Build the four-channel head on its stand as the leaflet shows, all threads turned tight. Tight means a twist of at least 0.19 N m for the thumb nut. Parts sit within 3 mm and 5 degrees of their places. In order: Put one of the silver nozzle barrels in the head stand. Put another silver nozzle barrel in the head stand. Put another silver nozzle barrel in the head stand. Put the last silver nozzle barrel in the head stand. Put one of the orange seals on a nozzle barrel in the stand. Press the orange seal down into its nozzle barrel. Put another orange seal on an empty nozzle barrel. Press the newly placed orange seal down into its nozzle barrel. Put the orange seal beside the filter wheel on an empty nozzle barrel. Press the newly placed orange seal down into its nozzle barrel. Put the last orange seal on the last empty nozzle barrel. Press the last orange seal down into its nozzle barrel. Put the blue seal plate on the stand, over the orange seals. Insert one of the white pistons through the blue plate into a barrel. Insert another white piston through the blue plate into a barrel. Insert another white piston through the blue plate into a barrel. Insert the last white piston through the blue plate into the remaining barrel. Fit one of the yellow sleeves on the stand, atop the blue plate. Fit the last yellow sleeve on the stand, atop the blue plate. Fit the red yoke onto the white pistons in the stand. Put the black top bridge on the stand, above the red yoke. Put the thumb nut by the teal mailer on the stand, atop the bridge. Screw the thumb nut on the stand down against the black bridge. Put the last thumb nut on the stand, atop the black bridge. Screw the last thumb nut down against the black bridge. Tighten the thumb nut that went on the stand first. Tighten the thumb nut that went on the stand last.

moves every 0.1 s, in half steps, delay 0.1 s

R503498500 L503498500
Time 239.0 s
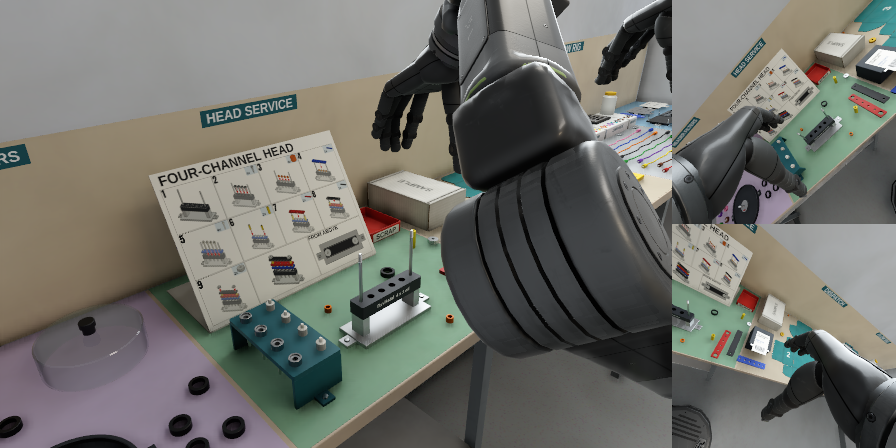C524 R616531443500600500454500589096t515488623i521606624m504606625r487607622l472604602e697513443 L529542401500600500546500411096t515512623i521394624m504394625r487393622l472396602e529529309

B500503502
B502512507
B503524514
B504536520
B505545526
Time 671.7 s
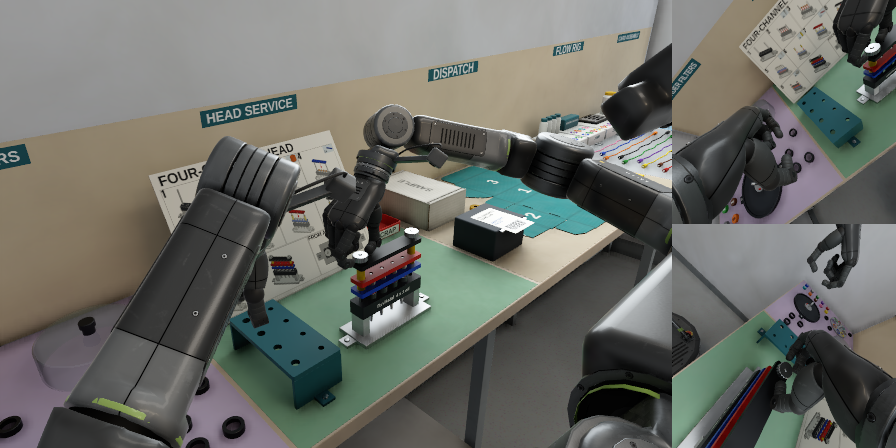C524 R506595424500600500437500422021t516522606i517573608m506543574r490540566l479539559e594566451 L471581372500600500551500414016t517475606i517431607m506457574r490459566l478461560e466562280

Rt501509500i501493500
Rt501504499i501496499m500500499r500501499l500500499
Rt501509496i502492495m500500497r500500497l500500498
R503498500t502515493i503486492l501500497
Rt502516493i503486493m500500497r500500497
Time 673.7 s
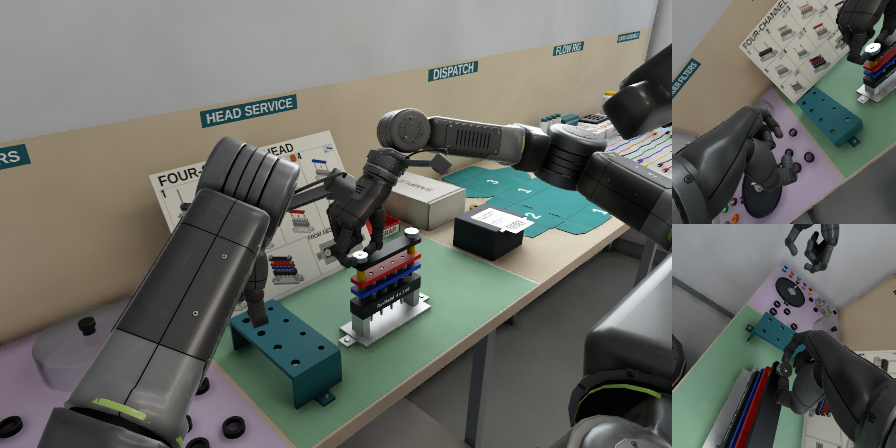C524 R507595424500600500419500442010t514530606i522565608m506545563r490542556l478542551e599563453 L471581372500600500551500414016t517475606i517431607m506457574r490459566l478461560e466562279

R503500500500542500500
hold
Rt511519490r500501499
hold
hold
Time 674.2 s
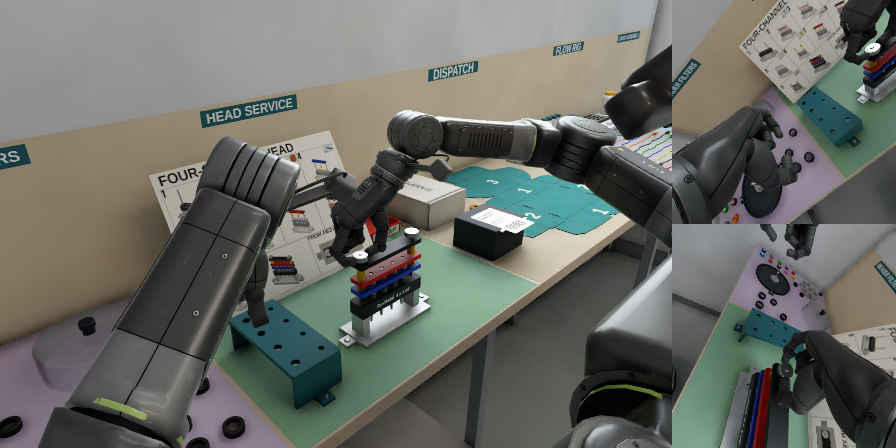C524 R507595424500600500408500460010t512530606i523565608m506545563r490542556l478542551e603560453 L471581372500600500551500414016t517475606i517431607m506457574r490459566l478461560e466562280

R500500503500530500500
R502500504500552500500e518460496
R501500506500546500500
Rt503517492
hold
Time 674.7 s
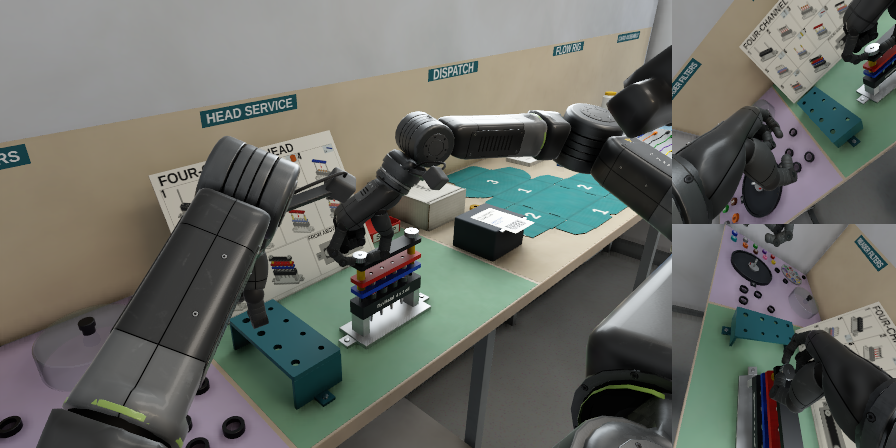C524 R507595423499600499401499483006t523533605i522562607m506545563r490543555l478542550e605555453 L471581371500600500551500414016t517475606i517431607m506457574r490459566l478461560e466562279

Rt499516492i500483491
R503498512501502498500t497514494i500484492
Rt498506497i500492496
R508496520t500492503i503501499
Rt500490505i502504500
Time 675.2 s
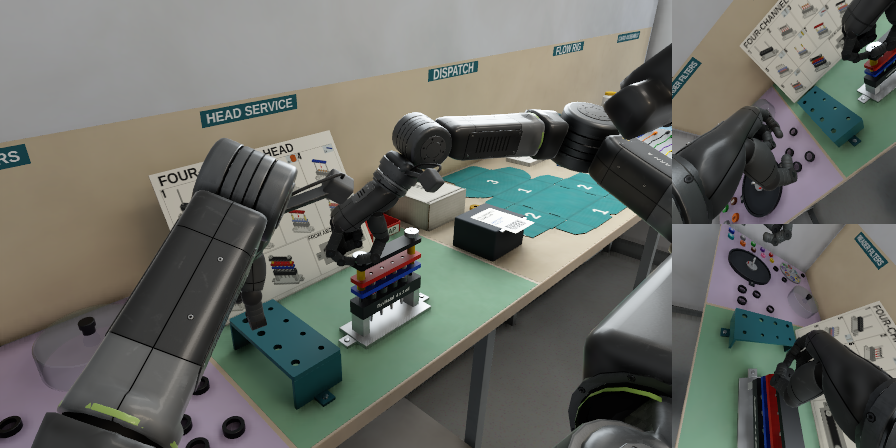C524 R506595422500600500401500484000t527544601i519559607m506545563r490543555l478542550e604554452 L470581371500600500551500414016t517475606i517431607m506457574r490459566l478461560e466562279

Rt499491503i501504500
Rt498494501i501503500
Rt498494502i501502500
Rt494488502i499508500m500499504r500499504l500498503
Rt491487502i497509500m500500506l500499503
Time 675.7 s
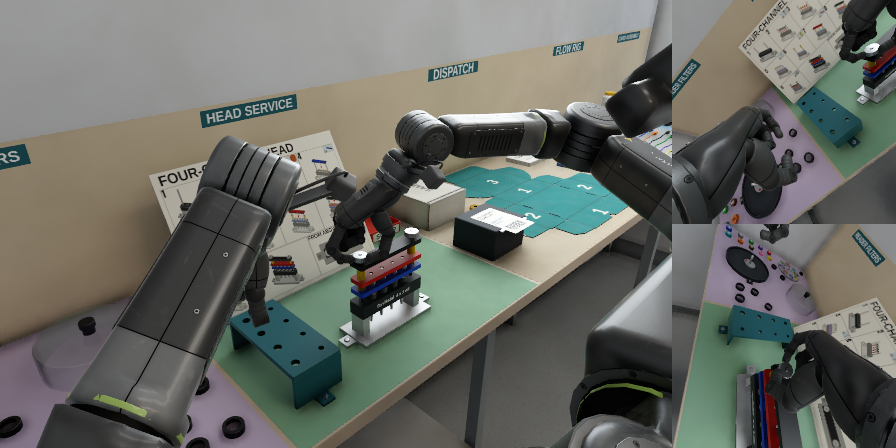C524 R507595424500600500401500485008t529532605i522565607m506545563r490543556l478542551e605554453 L471581372500600500551500414016t517475606i517431607m506457574r490459566l478461560e466562280

Rt487487500m500500506r500498507l501498506
Rt492495500i497502501m500500506r500499504l501499503
Rt496500500m500499505
Rm500499504r500500502l500500502
Ri499499500l500500503
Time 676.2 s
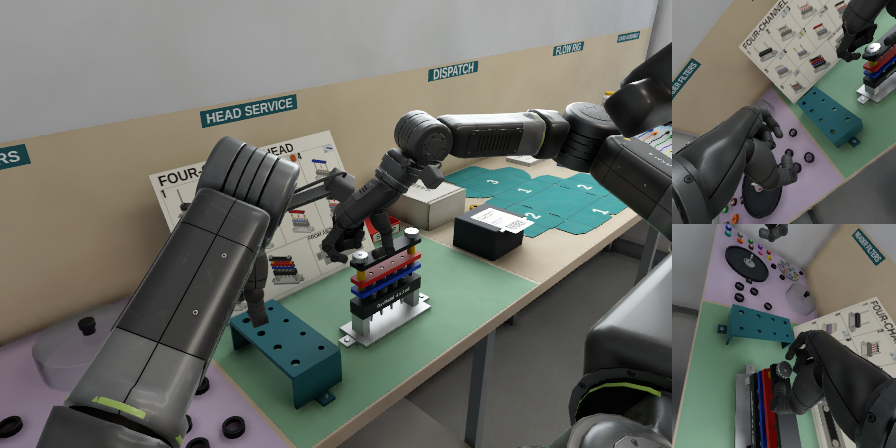C524 R507595425500600500401500485023t516520606i517573608m506544573r490541562l479540556e605554453 L471581372500600500551500414016t517475606i517431607m506457574r490459566l478461560e466562279

Rr500500502l500500502
Rr500500502l500500502
hold
hold
Rr500500501
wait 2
R503488500
R503472500
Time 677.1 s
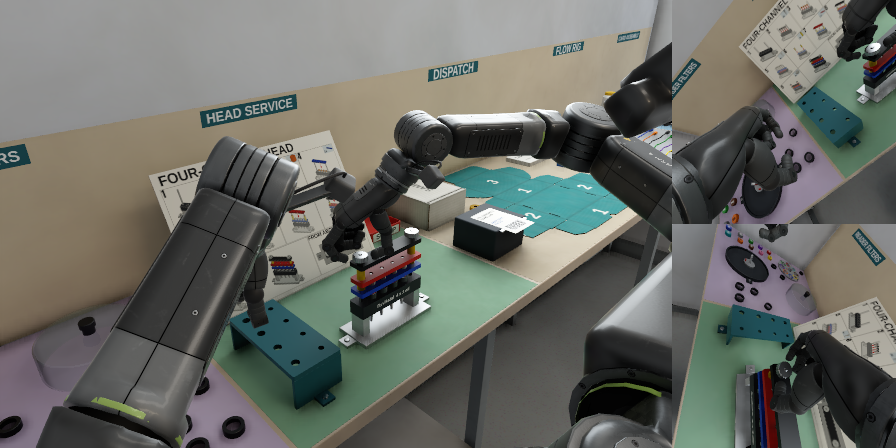C524 R507595425500600500401500485022t516521606i517572608m506544574r490541566l478540559e605554453 L471581372500600500551500414016t517475606i517431607m506457574r490459566l478461560e466562279

R516456512500488500500
R541450529500466500500
R564460551500446500500
R578478563500434500500
R582498567500430500500
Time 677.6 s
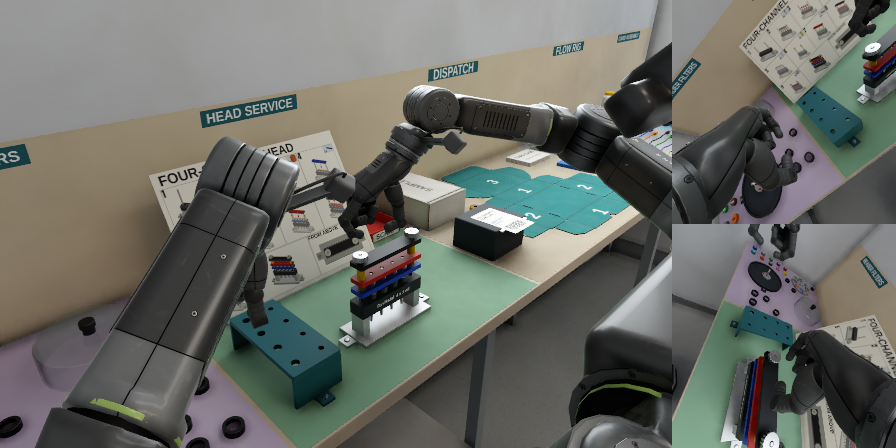C524 R515586431500600500408500461022t516521606i517572608m506544574r490541566l478540559e609556454 L471581372500600500551500414016t517475606i517431607m506457574r490459566l478461560e466562279

R579512564500432500500e528538513
R566526552500442500500e516530509
R541534532500462500500
R522536514500480500500
R509534504
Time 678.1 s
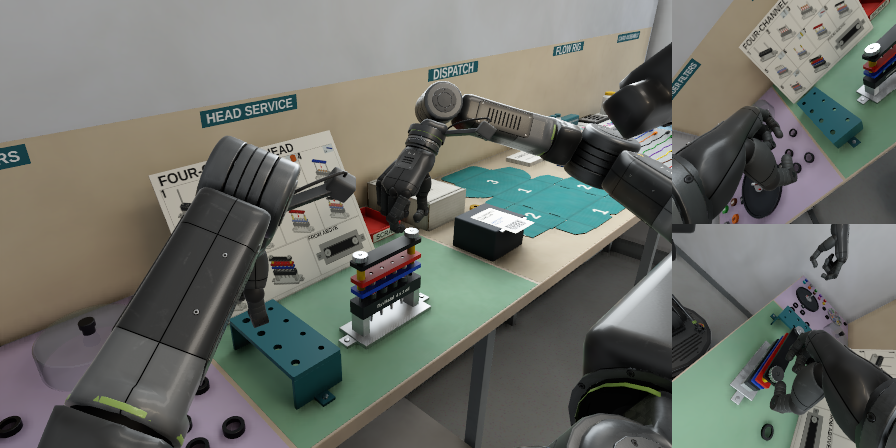C524 R530591444499600500435500424022t516521606i517572608m506544574r490541566l478540559e616565457 L471581372500600500551500414016t517475606i517431607m506457574r490459566l478461560e466562279

R504522501501498498500
R501510498
R501502498
R501500498500500500500
R503498500
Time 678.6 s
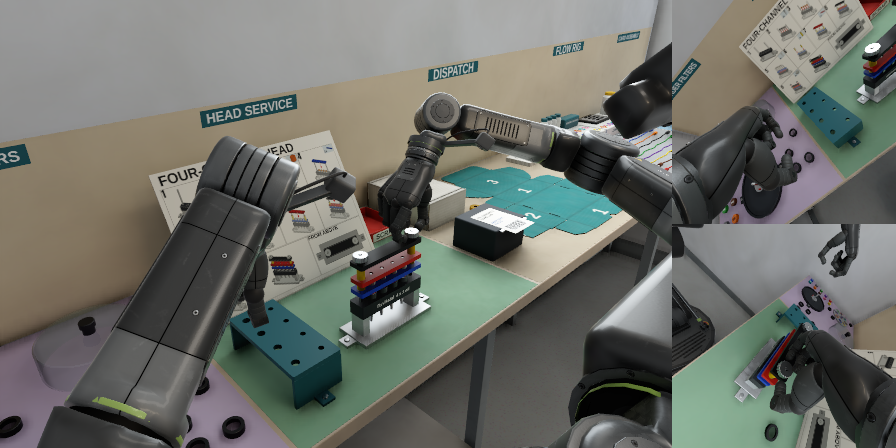C524 R530595444500600500437500423022t516521606i517572608m506544574r490541566l478540559e617568458 L471581372500600500551500414016t517475606i517431607m506457574r490459566l478461560e466562279

Rt500503500i500497500
Rt501508500i501491500
Rt501509500i501493500
Rt501504499i501496498m500500499r500500499l501500499
Rt501509496i502492495m500500497r500500497l501500498
Rt502515493i503485491l501500497
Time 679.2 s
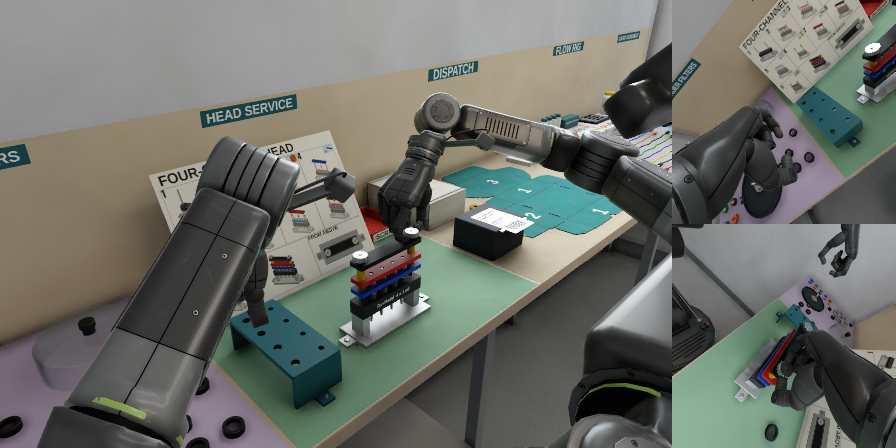C524 R530595444500600500437500423012t517528607i517566608m506544574r490541566l479540559e617568458 L471581372500600500551500414016t517475606i517431607m506457574r490459566l478461560e466562279

Rt502515493m500500497r500500497
Rt501516493i503483493m500500497r500500497l500500498
Rt501516493m500500497l500500498
Ri503483492m500500497r499500497l500500498
Rt501517492m500500497l500501498
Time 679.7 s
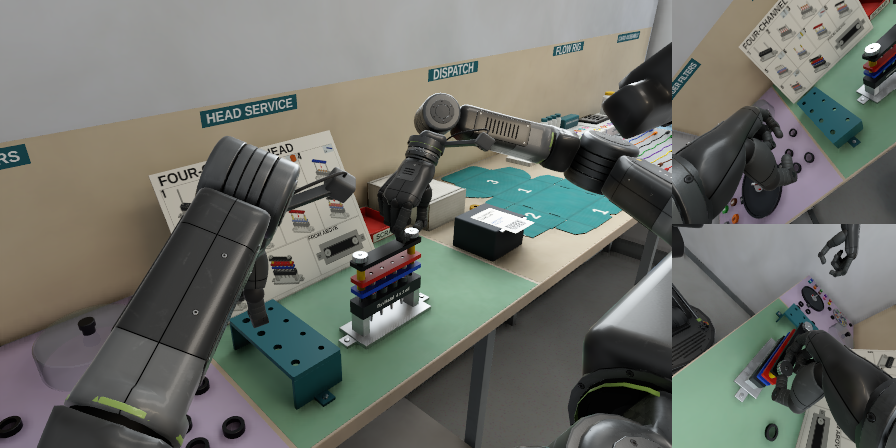C524 R530595444500600500436500423008t518531606i520565607m506544569r491540561l479540556e617568458 L471581372500600500551500414016t517475606i517431607m506457574r490459566l478461560e466562279

Rt502517491m500500497r500500497l500501498
R505498496500520500500
R505498496500556500500i496483490m500500497r500501498l500501498
R506496495500588500500e565476502
R506496495500600500500e566464498
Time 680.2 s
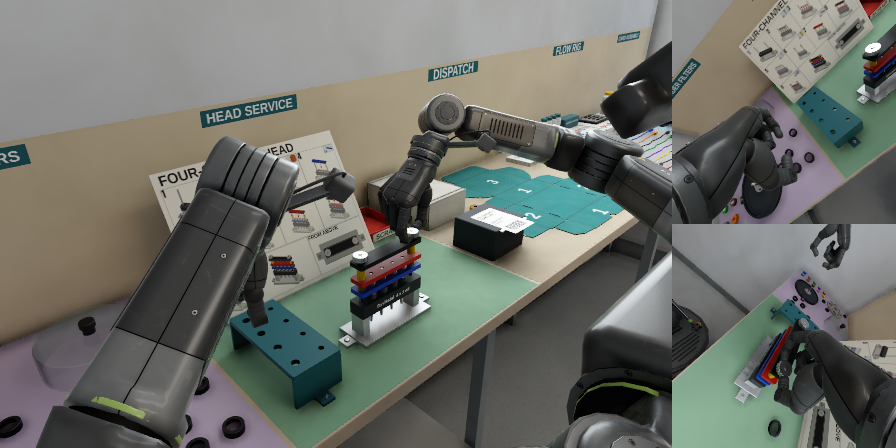C524 R530596445500600500425500434007t514531605i525563607m506544565r490541558l478541553e620567458 L471581372500600500551500414016t517475606i517431607m506457574r490459566l478461560e466562279

R504496498499582502500t508517491i499484491m500501499r500501499l500501499
R501496498500544503500
hold
Rt508516492r499501499
R501496491500500500500t508516492i491485491
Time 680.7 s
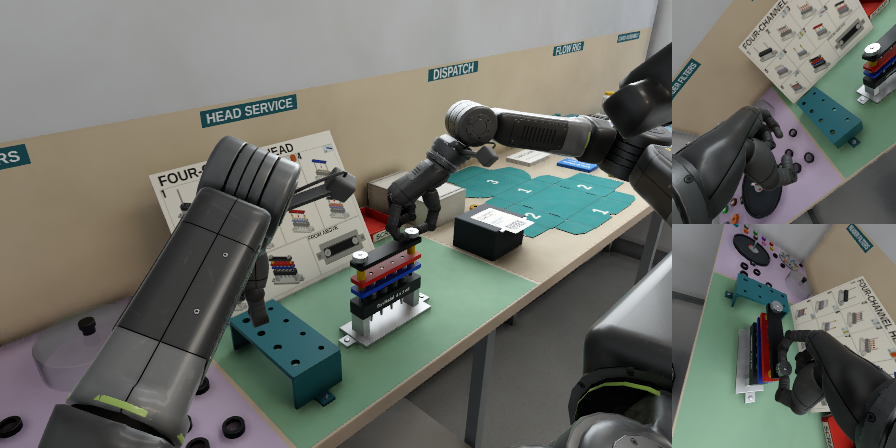C524 R531596445500600500402500481006t514532605i530561607m506545562r490542557l478542551e630562458 L471581372500600500551500414016t517475606i517431607m506457574r490459566l478461560e466562279

hold
R501496491500506500500t509515491i491485490
R503498492500538500500t510515492
R503498492500574500500t510514492i492485491
R502498494500596500500t509514492i496485492
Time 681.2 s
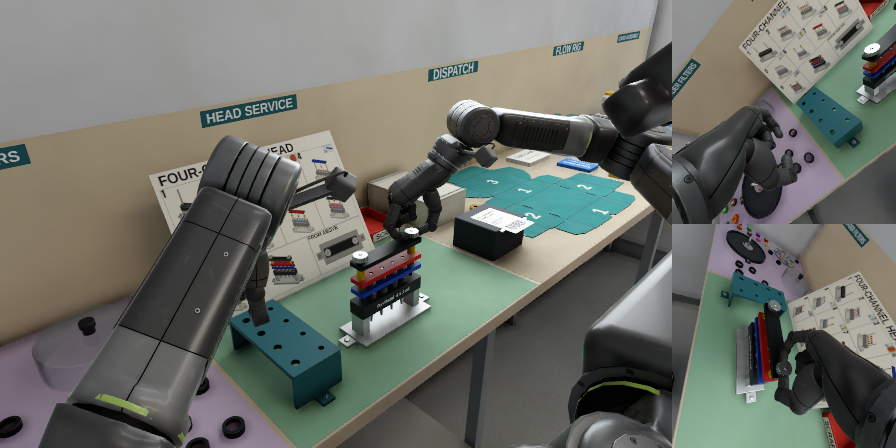C524 R531595445500600500400500491008t516532606i525564607m506545562r489543556l478542551e631561457 L471581372500600500551500414016t517475606i517431607m506457574r490459566l478461560e466562279

R501498496500596500500t507514492i499486493e477452488
R500496497502566501500t504514493i502488495
Ri502487494
Rt502516492i502486493
hold
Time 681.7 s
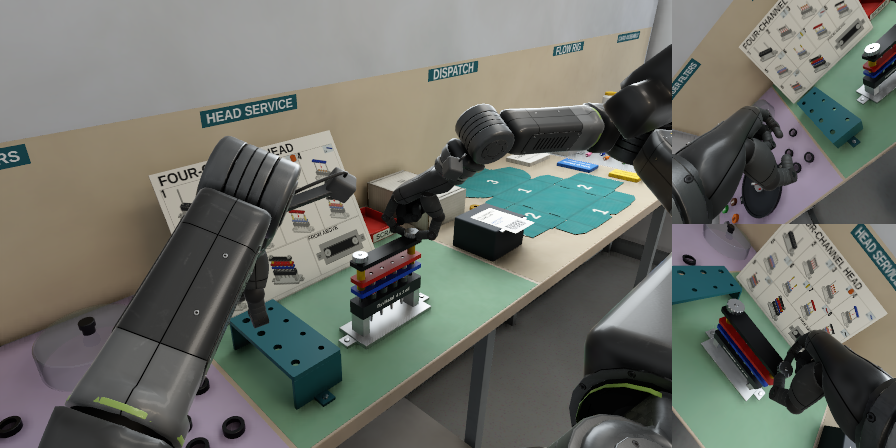C524 R531595444500600500412500548009t522530606i518564607m506545562r489543556l478542551e629553456 L471581372500600500551500414016t517475606i517431607m506457574r490459566l478461560e466562279

Rt503518491i503485492
R500496497500512500500
R498496496500532500500t503518491
R498496496500548500500
R498496496500554500500
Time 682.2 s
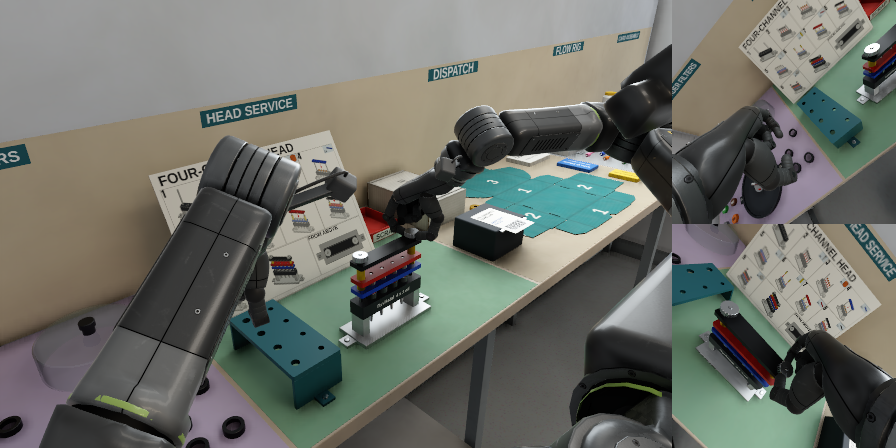C524 R531596444500600500419500559009t521530606i518564607m506545562r489543556l478542551e627552455 L471581372500600500551500414016t517475606i517431607m506457574r490459566l478461560e466562279

R500496497501546498500e465474490
R502496501501526498500t500515493i503485493
Rt497513495i503485493
hold
R512496504t494509496i502487493
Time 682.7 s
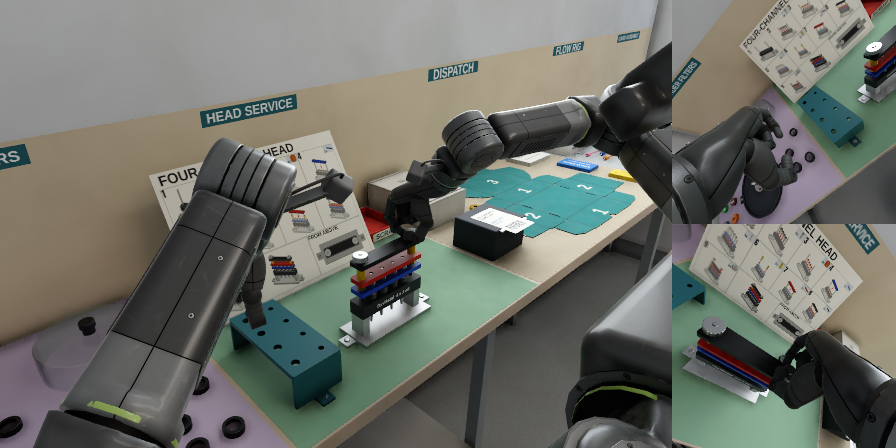C524 R529596443500600500436500577000t526541603i520558606m506545562r489543556l478542551e620548454 L470581372500600500551500414016t517475606i517431607m506457574r490459566l478461560e466562279

Rt496505497i501490494r500501500
R514496508t495499500i499495497m500500503r500500502l501499501
R515496511t493487503i497506500m500499506r500499503l501498505
R517496510t493481504i497514502m500499510r500498508
Rt494481503i497515501m500499509r500499505
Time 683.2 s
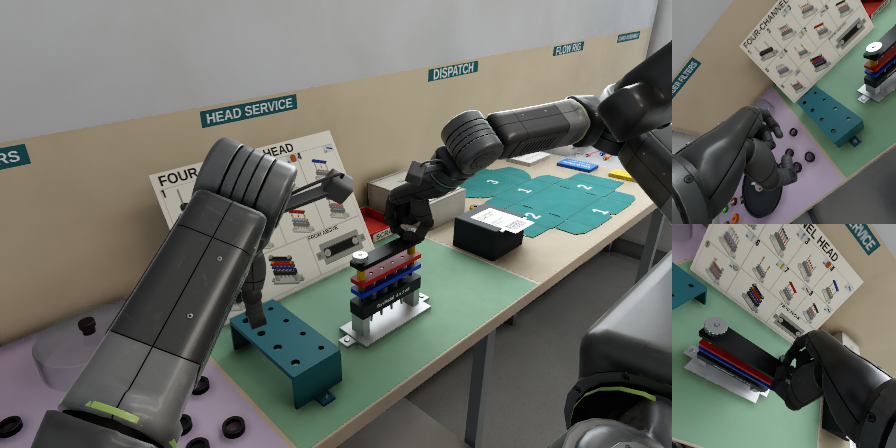C524 R529595443501600500436500576000t524537604i519560606m506544567r490542559l478541554e620548454 L470581371500600500551500414016t517475606i517431607m506457574r490459566l478461560e466562280

Rt494485502i497513501r500500502
Rt496493500i499505500r500500502l500500502
Rt498499500i500501500
R497498498500498500500i500498500
R501498498500486500500r500500502l500500501
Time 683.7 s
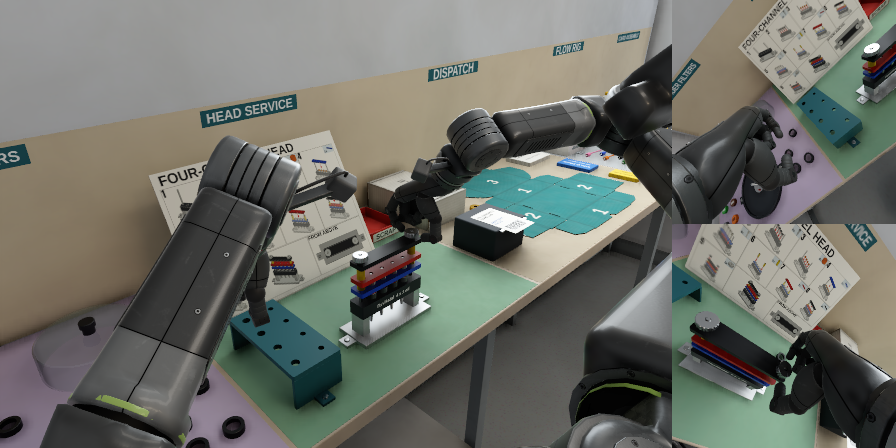C524 R531595444500600500436500577024t516520607i516574608m506543574r490541564l478540558e622548454 L471581372500600500551500414016t517475606i517431607m506457574r490459566l478461560e466562280

R504498501500470500500t500501500
R504498501499450502500r500499501
R502498501499434502500r500499501l501499501
R502498501500424500500e539530508
R500498500502420501500
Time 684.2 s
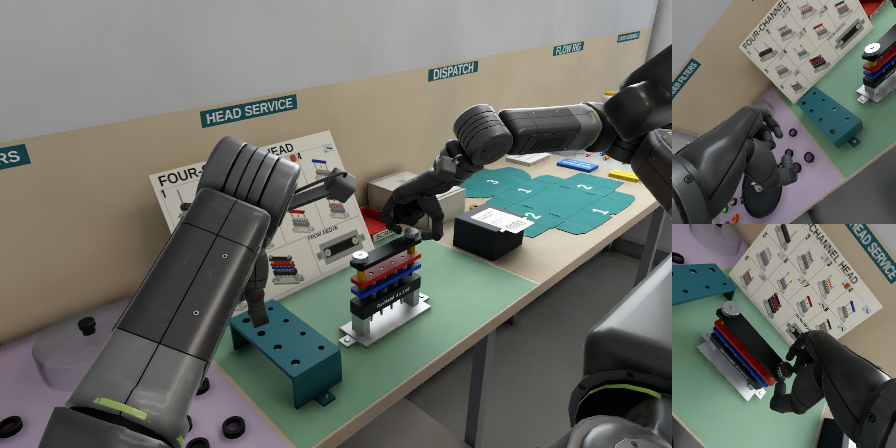C524 R531595444500600500412500548022t516521607i517573608m506543574r490540566l478540559e627553455 L471581372500600500551500414016t517475606i517431607m506457574r490459566l478461560e466562279

R500498500502418501500
R500498500500420500500
R500498500500420500500
R500498500500420500500
R501498498500420500500e468524504
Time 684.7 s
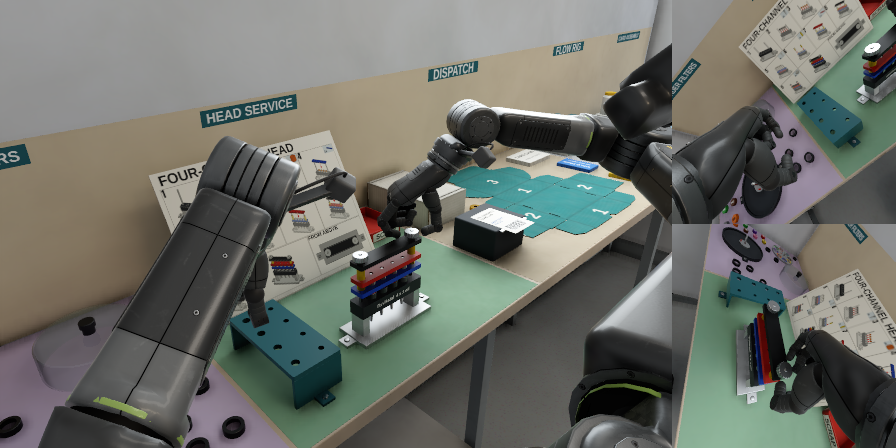C524 R530595444500600500402500482022t516521607i517573608m506543574r490540566l479539559e630561457 L471581372500600500551500414016t517475606i517431607m506457574r490459566l478461560e466562279

R501498498499426502500
R501496498500440503500
R503500500502458501500
R503498500502478501500
R503498500500492500500
